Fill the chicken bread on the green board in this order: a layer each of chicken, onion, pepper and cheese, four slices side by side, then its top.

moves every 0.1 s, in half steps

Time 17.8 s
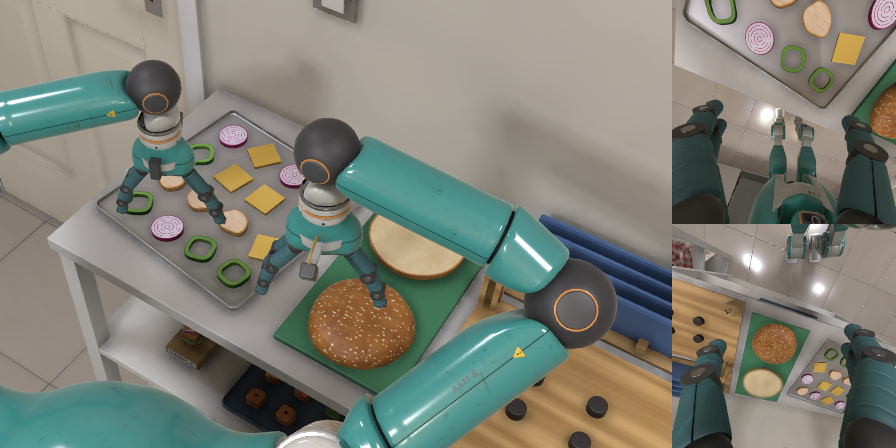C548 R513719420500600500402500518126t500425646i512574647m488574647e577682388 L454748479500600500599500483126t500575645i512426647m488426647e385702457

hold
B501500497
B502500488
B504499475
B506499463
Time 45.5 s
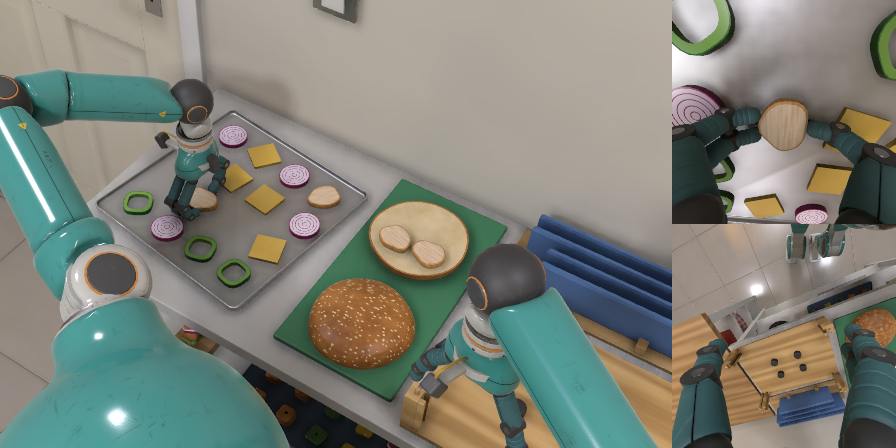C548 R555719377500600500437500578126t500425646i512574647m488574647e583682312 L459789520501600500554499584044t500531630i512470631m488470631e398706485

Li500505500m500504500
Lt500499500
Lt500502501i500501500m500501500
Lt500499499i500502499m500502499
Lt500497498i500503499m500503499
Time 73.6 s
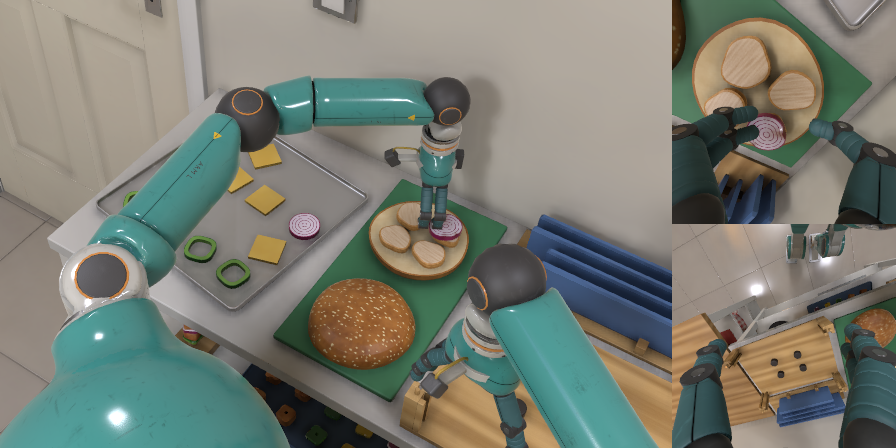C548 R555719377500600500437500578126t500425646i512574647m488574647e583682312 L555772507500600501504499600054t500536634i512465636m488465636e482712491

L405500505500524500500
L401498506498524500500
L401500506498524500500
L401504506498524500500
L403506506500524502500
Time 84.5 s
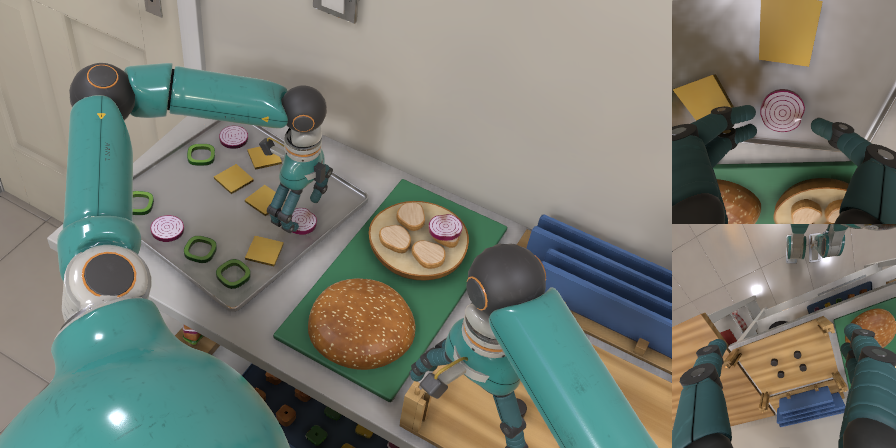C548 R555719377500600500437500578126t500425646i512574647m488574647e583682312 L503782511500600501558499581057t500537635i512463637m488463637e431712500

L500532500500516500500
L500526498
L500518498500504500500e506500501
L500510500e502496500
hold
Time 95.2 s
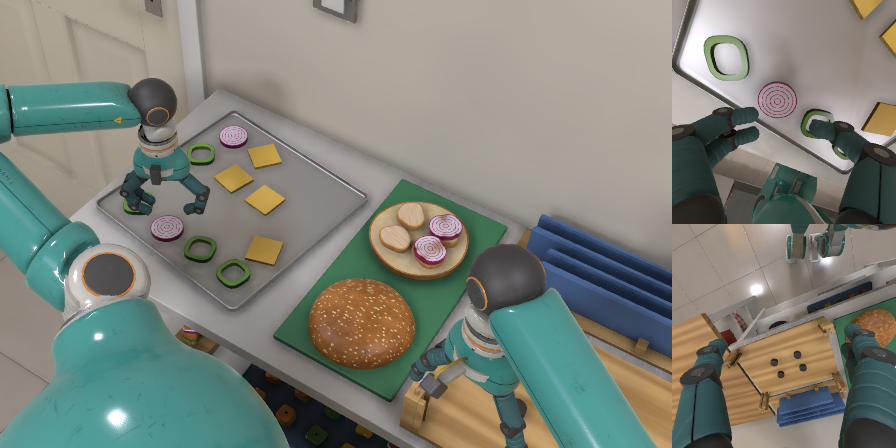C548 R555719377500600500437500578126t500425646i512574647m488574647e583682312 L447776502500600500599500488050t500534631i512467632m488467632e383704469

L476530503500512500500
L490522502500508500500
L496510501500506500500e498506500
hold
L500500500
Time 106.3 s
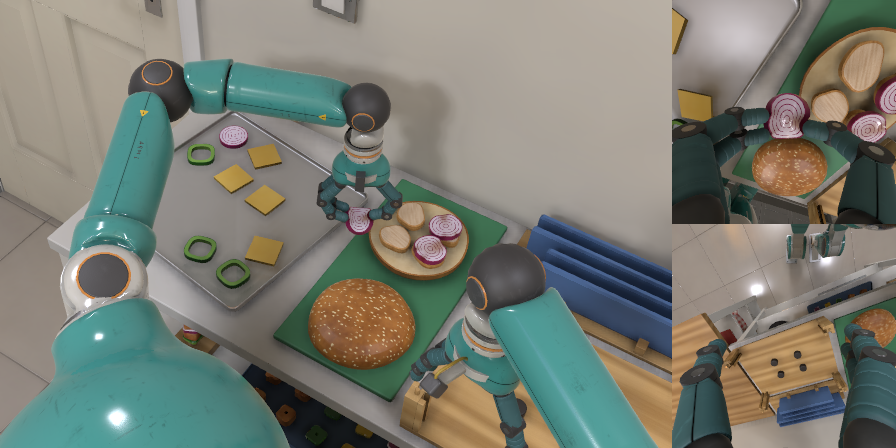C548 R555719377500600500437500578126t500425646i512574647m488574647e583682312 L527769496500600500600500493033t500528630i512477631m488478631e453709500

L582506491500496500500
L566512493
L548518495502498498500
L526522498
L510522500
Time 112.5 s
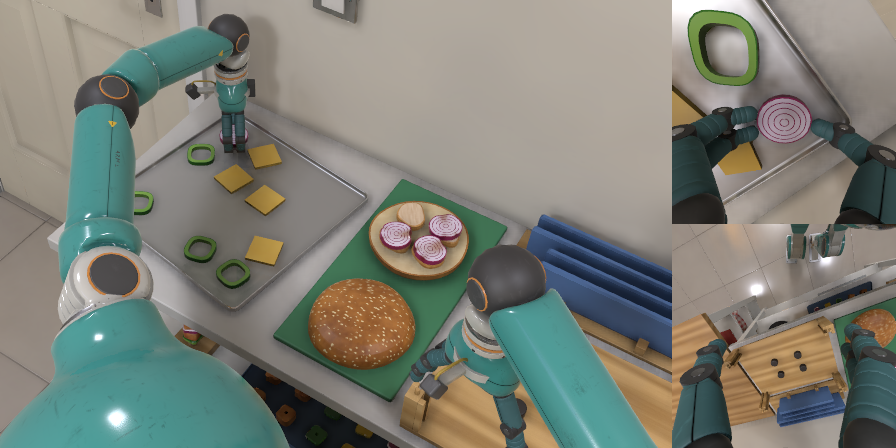C548 R555719377500600500437500578126t500425646i512574647m488574647e583682312 L469788565500600502491499600050t500535632i512467633m488468633e432718501

L499524496t500493498i500503501m500502501
Lt500491498i500505501m500504501
Lt500488497i500507500m500506500
Lt500488494i500508496m500507496
Li500508496m500507496
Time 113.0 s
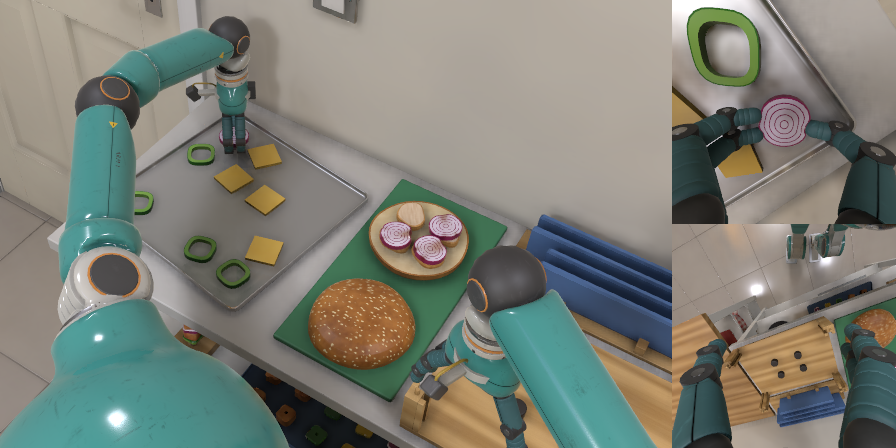C548 R555719377500600500437500578126t500425646i512574647m488574647e583682312 L469789564500600500491500600041t500529630i512471631m488472631e432718501

Lt500487495i500511497m500510497
hold
hold
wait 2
L498510502500500500500
L498508502
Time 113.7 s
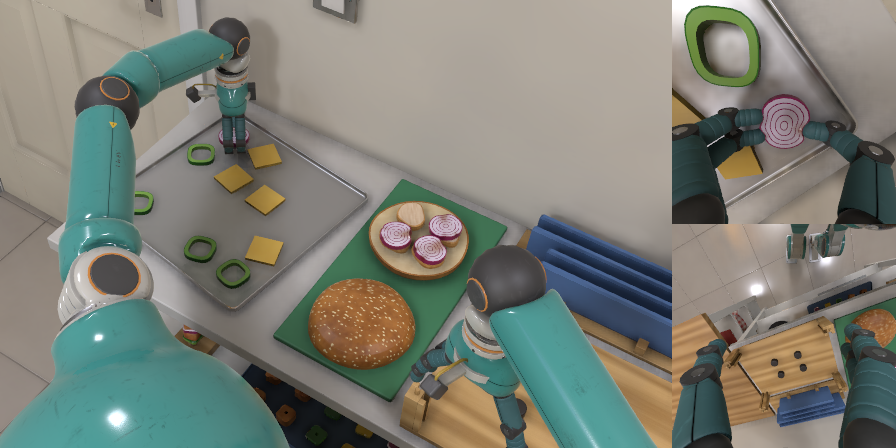C548 R555719377500600500437500578126t500425646i512574647m488574647e583682312 L469790564500600501491499600036t500526628i512473629m488474629e432718501

L498504502
L498502500t500491497i500508498m500507498
L498502500i500508498m500507498
L498500502t500492497m500506498
Lt500492498i500507499
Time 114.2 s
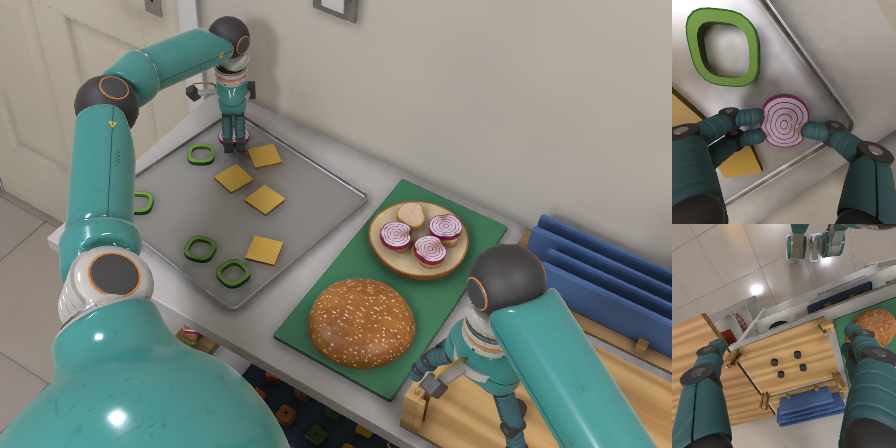C548 R555719377500600500437500578126t500425646i512574647m488574647e583682312 L469789564500600501491499600035t500526628i512473630m488474630e432718501

L500500500t500493498m500506499
hold
hold
L498502500m500505498
L498500500t500494498i500506498
hold
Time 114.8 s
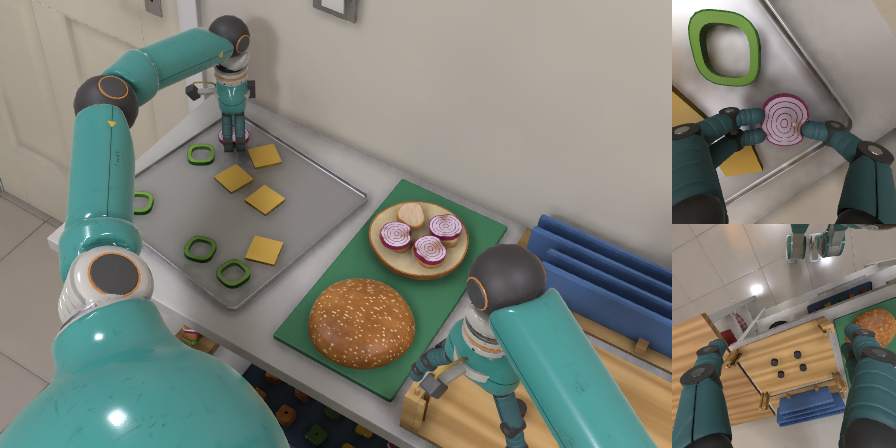C548 R555719377500600500437500578126t500425646i512574647m488574647e583682312 L469788564500600501491499600035t500526629i512473630m488474630e431718501

hold
Lm500504499
L500502500
L500500500i500505499
hold
L498500500
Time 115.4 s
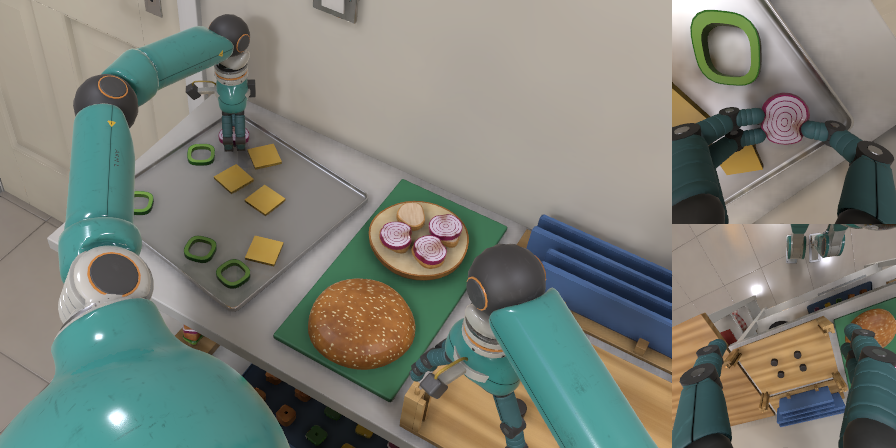C548 R555719377500600500437500578126t500425646i512574647m488574647e583682312 L469788564500600501491499600035t500526629i512473630m488474630e431717501

L498500500t500495499
L500500500
L500498500
L500498500
L498496500
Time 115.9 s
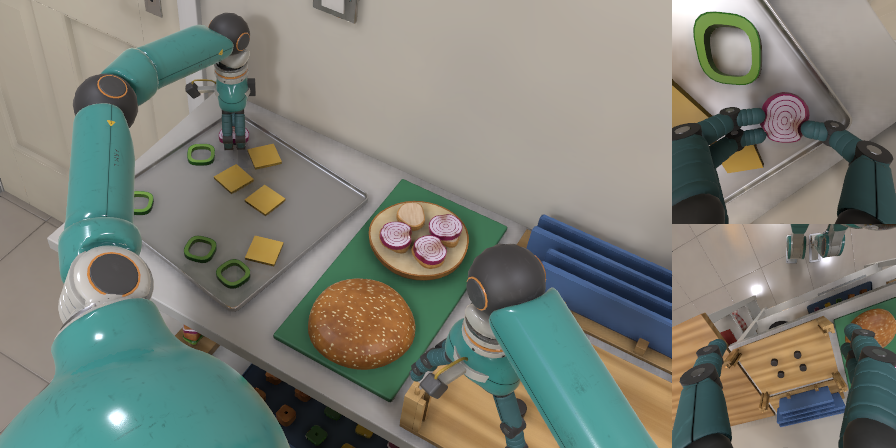C548 R555719377500600500437500578126t500425646i512574647m488574647e583682312 L469787564500600501491499600034t500526629i512474630m488474630e431717501

L498496500
L500494500
L500492500
L500490500i500503499
L500486500t500497499
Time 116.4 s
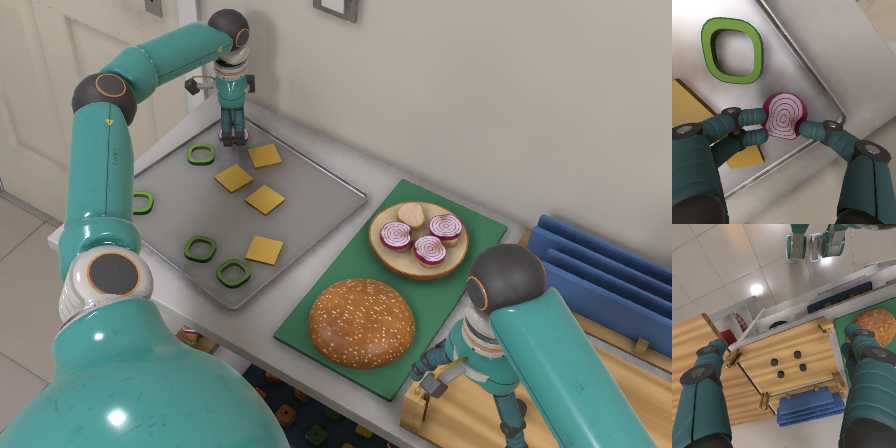C548 R555719377500600500437500578126t500425646i512574647m488574647e583682312 L469785564500600501491499600030t500524629i512475630m488477629e431717501

L500482500m500501500
L500482500t500499500i500502500m500499501
L500484500
hold
hold
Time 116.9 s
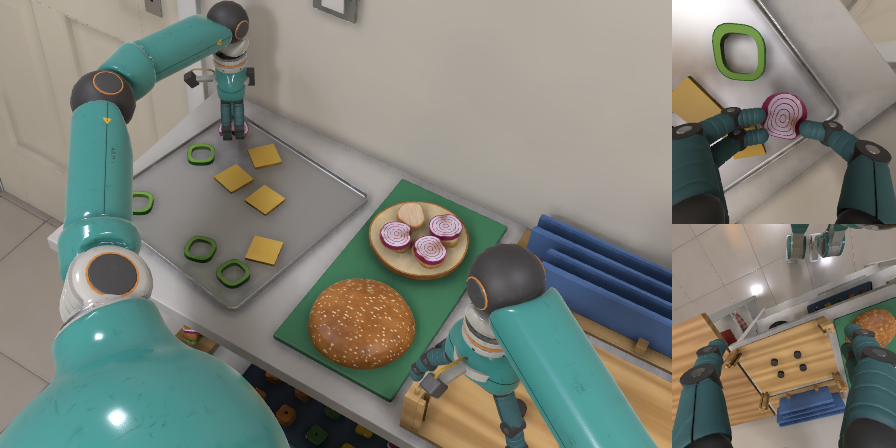C548 R555719377500600500437500578126t500425646i512574647m488574647e583682312 L469781564500600501491499600031t500524629i512474631m488477630e431715501

L500500500t500499500i500502499
hold
L502498500t500499500
L503486497500502500500t500500499
L511474493500506500500
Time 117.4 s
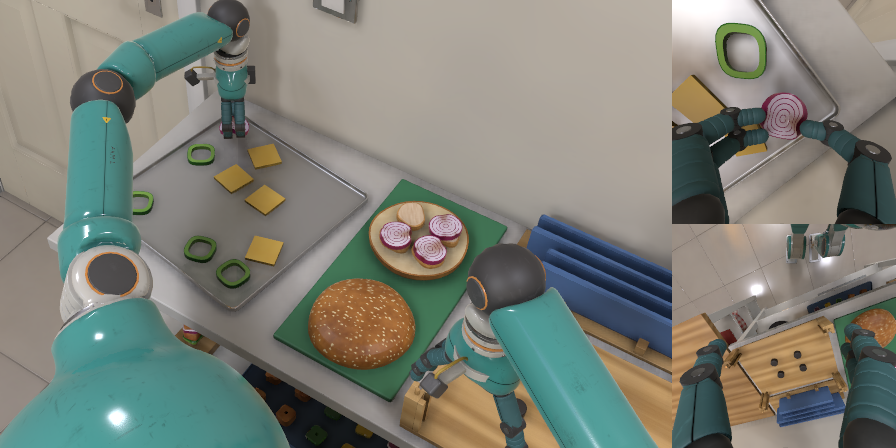C548 R555719377500600500437500578126t500425646i512574647m488574647e583682312 L470779564500600501493499600033t500525630i512474631m488477630e431715501

L525464482500508500500
L542460470500510500500
L560462457500510502500t500498500
L573470450500510500500
L578480445500510500500
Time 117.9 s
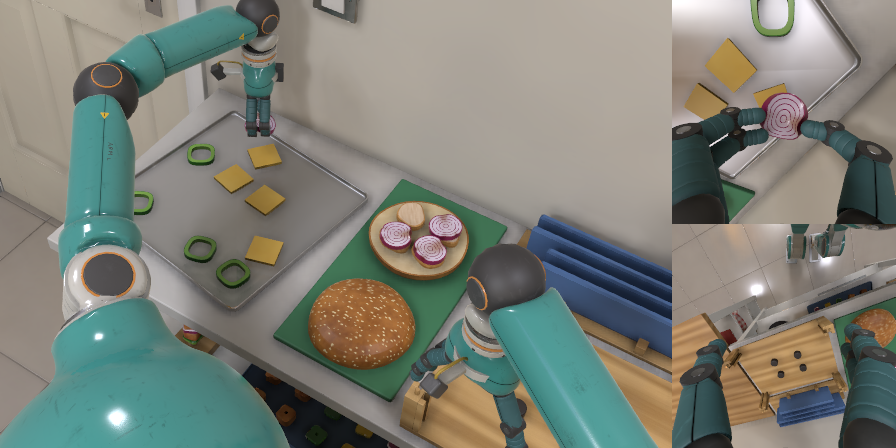C548 R555719377500600500437500578126t500425646i512574647m488574647e583682312 L485770554500600501502499600033t500525630i512474631m488477630e432711500

L581486442500510500500e531486501
L582492444500510500500
L582496444498510500500
L581500442498510500500m500499500
L581500442500510498500
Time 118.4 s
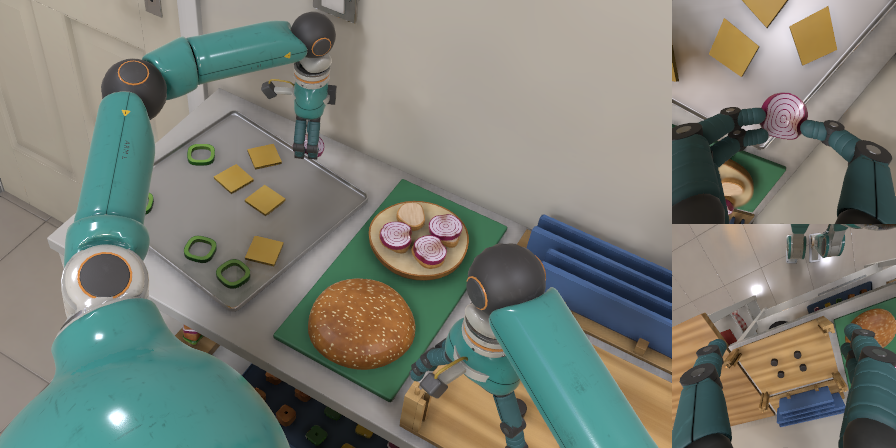C548 R555719377500600500437500578126t500425646i512574647m488574647e583682312 L505769540499600501510499599033t500525630i512474631m488477630e443709501

L581500442500510498500
L579500443500510500500
L582500444500510500500
L582500444500510500500
L581500442500510500500e564498485
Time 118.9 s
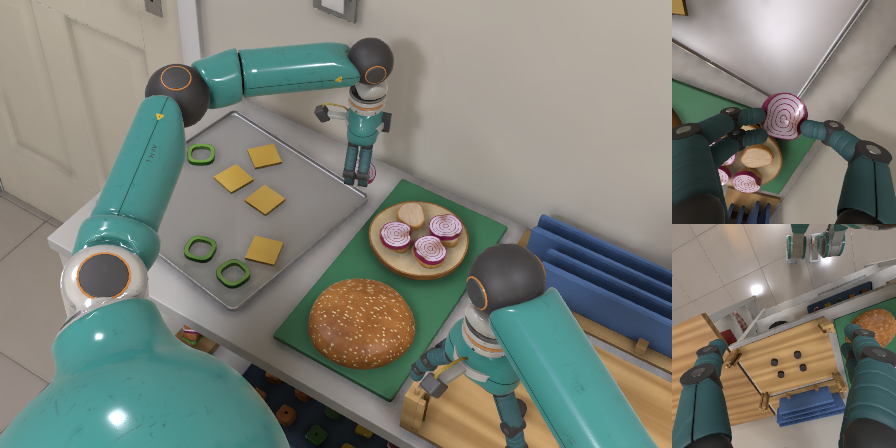C548 R555719377500600500437500578126t500425646i512574647m488574647e583682312 L530769523500600501521499598033t500525630i512474631m488476630e459710500

L579500443500510500500e570496482
L576502448500510498500e567500480
L571508451500510498500
L555516461500508500500
L539518473500506500500
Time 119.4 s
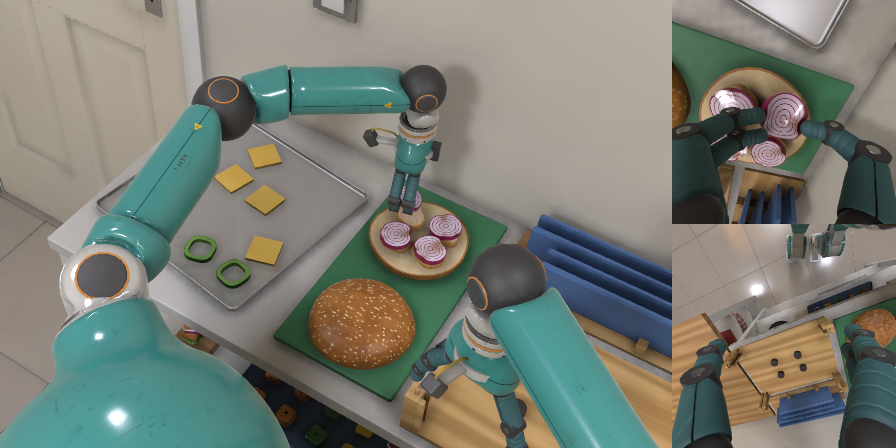C548 R556719377500600500437500578126t500425646i512574647m488574647e583682312 L549771510500600501529499596033t500525630i512474631m488476630e476711494

L521522485
L511520493
L503516497
L500510500
hold
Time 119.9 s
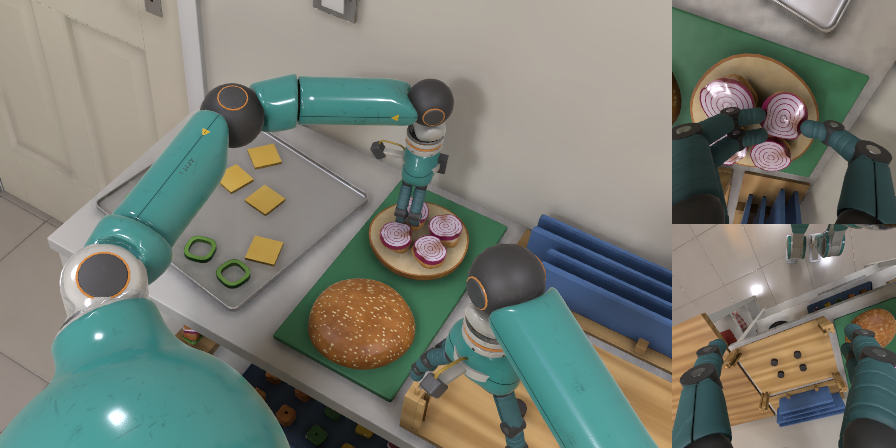C548 R555719377500600500437500578126t500425646i512574647m488574647e583682312 L551775509500600501530499595033t500525630i512474631m488476630e479713493

hold
hold
L500502500t500500499i500501500m500499501
L500504500t500504501i500498501m500495502
L500504500t500508502i500494502m500491503
L500504498t500508502i500493502m500491502
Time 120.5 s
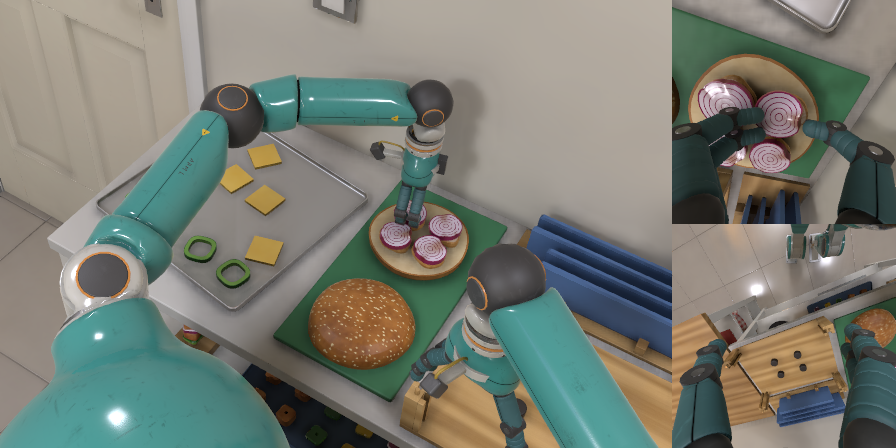C548 R555719377500600500437500578126t500425646i512574647m488574647e583682312 L551776509500600501530499595040t500529631i512472632m488472632e479714494

L500500498
L500494500
L500486502
L500480500
L500474500
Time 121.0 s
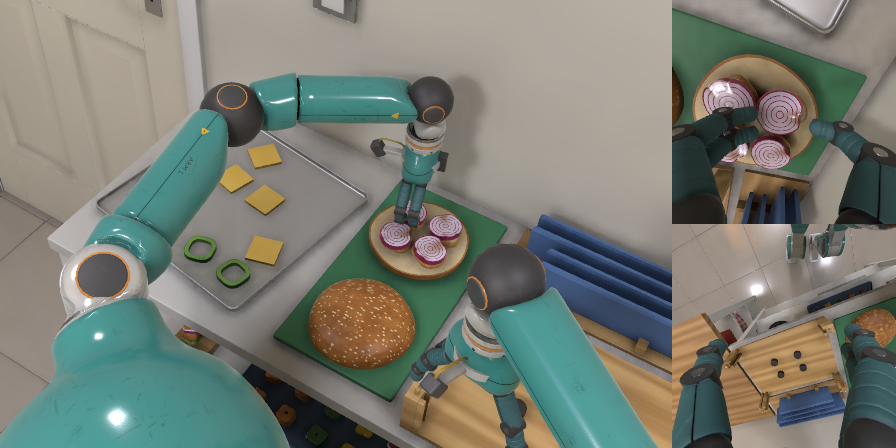C548 R555719377500600500437500578126t500425646i512574647m488574647e583682312 L551773509500600501530499595051t500535632i512466634m488466633e479713493

L500472500
L500482500
hold
hold
L487500505t500495497i500504497m500504497
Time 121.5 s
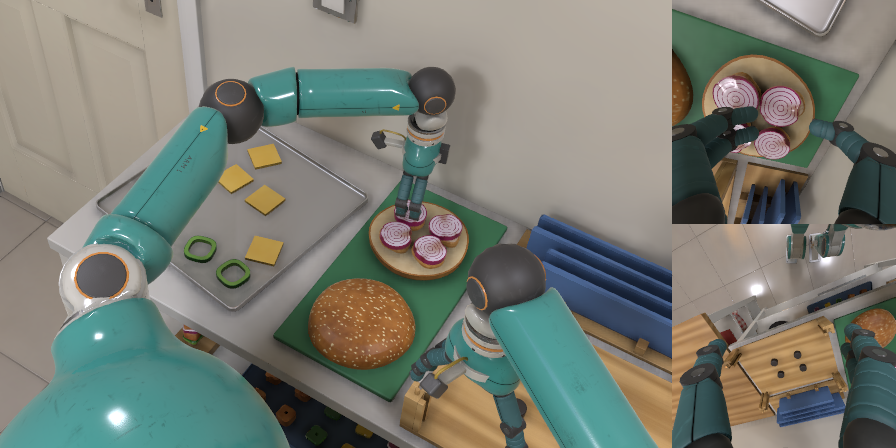C548 R555719377500600500437500578126t500425646i512574647m488574647e583682312 L551769509500600501530499595051t500535632i512466634m488466633e479711493

L470500513500496500500t500487497i500511497m500512497
L452500521500494500500i500511498m500512498
L438500526500492500500i500511499m500512500
L423500532500492500500t500495500i500506500m500505500
L412502535500492500500t500498500i500505500m500504500
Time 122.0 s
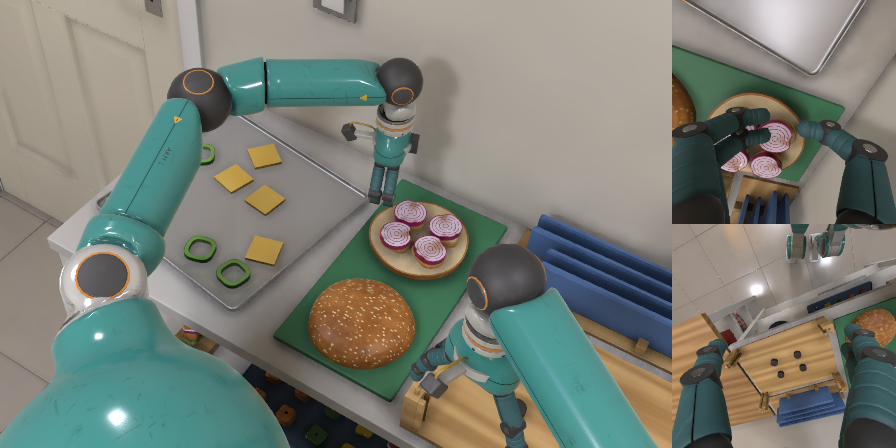C548 R555719377500600500437500578126t500425646i512574647m488574647e583682312 L537769515500600501525499597025t500522629i512479631m488480631e465710498

L406502538500492500500
L406500538500492500500t500499500
L408500538498492502500t500501499i500502499m500502499e421490504
L408500538498492502500t500498499i500503499m500503499
L408498538500492500500t500500499i500501500m500501500
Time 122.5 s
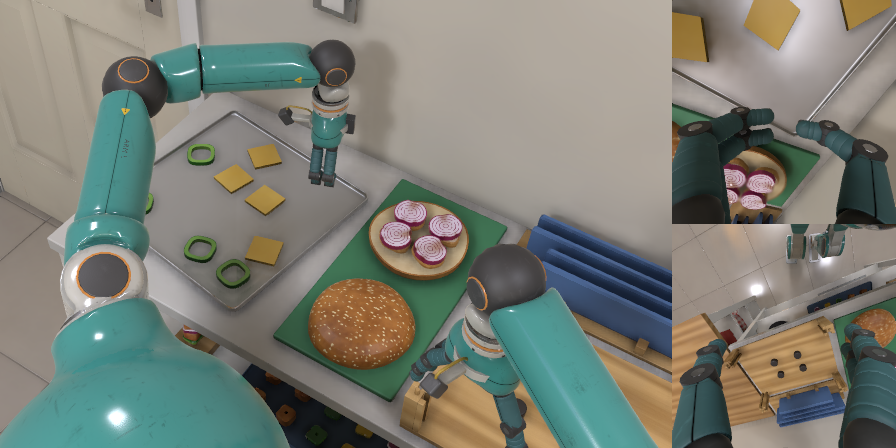C548 R555719377500600500437500578126t500425646i512574647m488574647e583682312 L511770524500600501517499599021t500520629i512483630m488483630e441708500

L406500538500490500500t500499501i500499501m500499501
L408500538500492500500
L408500538500492502500i500499500
L408500538500492502500
L408502538500492500500
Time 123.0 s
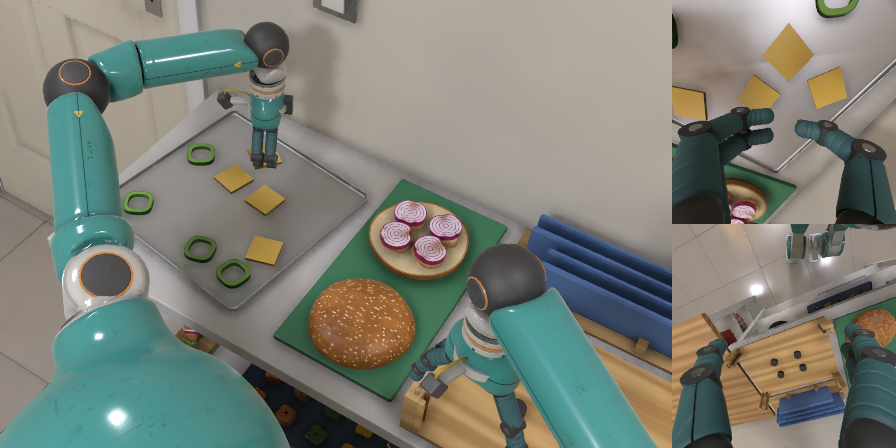C548 R555719377500600500437500578126t500425646i512574647m488574647e583682312 L485769534500600501509499600020t500519630i512482631m488482631e421708497

L408506538500492500500
L410512537500492500500
L415522534500492500500
L423532530500490500500
L442536524500490500500
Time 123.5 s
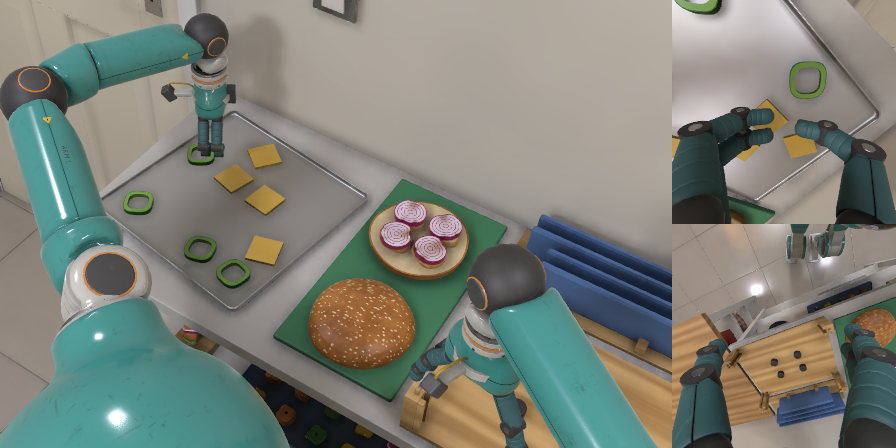C548 R555719377500600500437500578126t500425646i512574647m488574647e583682312 L461774543500600501501499600020t500519630i512482631m488482631e408708492

L461538517500492502500
L479532509500494502500
L491522504500494500500
L498510500
hold
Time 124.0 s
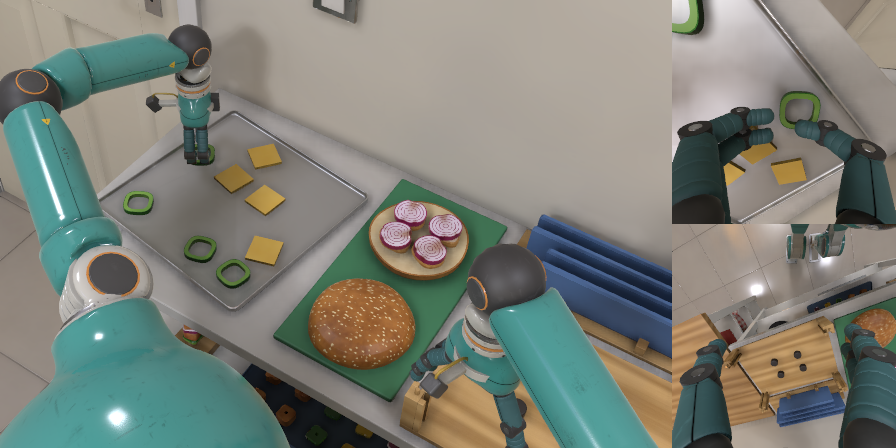C548 R555719377500600500437500578126t500425646i512574647m488574647e583682312 L455781545500600501495499600020t500519630i512482631m488482631e407708491

L500500500
hold
L500502500
L502512500
L502524498500502500500
L502530498
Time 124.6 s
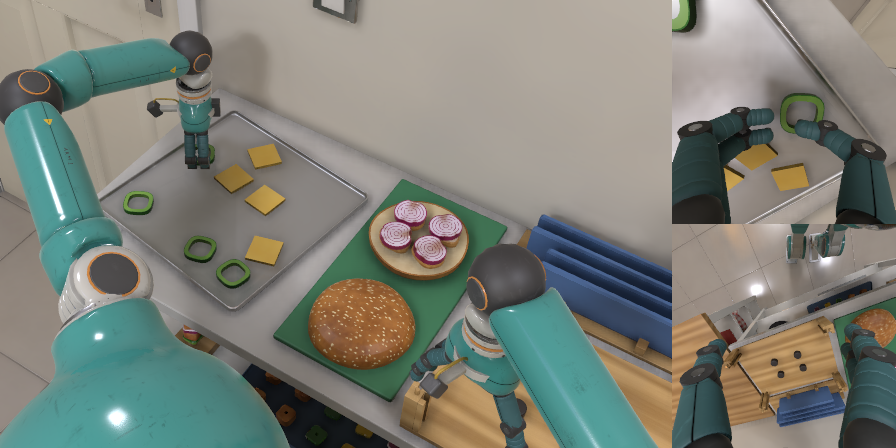C548 R555719377500600500437500578126t500425646i512574647m488574647e583682312 L456785545500600501496499600020t500519630i512482631m488482631e407709491

L500530500500502500500
L500524500
L500516500
L500508500
L500504500
hold
